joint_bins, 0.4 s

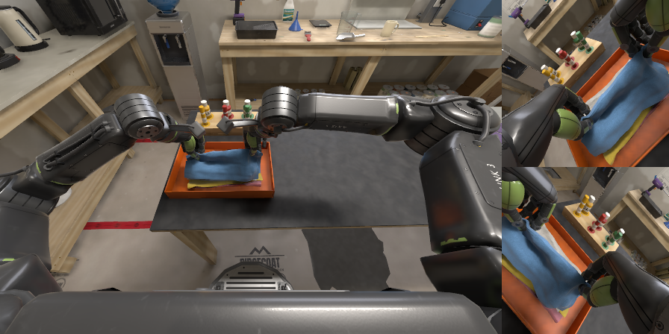R joints 92 27 -88 112 -117 78 -109, 453 -2 112, -8 1 -100, 95 32 -7, 0, tips 16 44 122, 22 55 125, 4 54 124, -13 50 122, -27 52 110. L joints 62 50 -53 124 57 -90 49, 447 167 104, -7 -1 -100, -97 24 7, 0, tips 16 -41 123, 22 -55 126, 4 -52 125, -13 -47 122, -28 -49 109. Torso joints 354. Base. Head 0 52. Camera 98 1 495, 61 0 -79, 0 -100 0

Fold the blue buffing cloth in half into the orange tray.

121 125 125 110 132 118 115 1 128 128 128 128 128 128 128 128 128 128 128 128 128 128 128 126 121 124 108 129 132 118 0 128 128 128 128 128 128 128 128 128 128 128 128 128 128 128 128 128 128 128 128 128
